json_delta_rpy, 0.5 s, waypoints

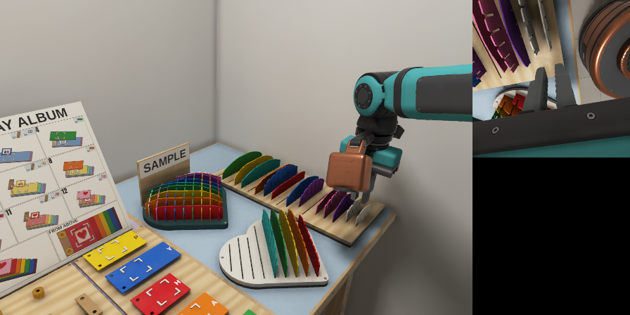R 527 149 87, 0 0 -100, -67 -75 0, 12. Base. Camera -108 450 482, 90 -4 -44, -3 -100 3

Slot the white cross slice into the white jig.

{"arm": {"position": {"x": 2.2, "y": -3.8, "z": -70.4}, "rotation": {"roll": -0.4, "pitch": 0.0, "yaw": -1.2}}, "base": {"forward": 0.1, "left": 0.1, "turn_left": 0.0}}
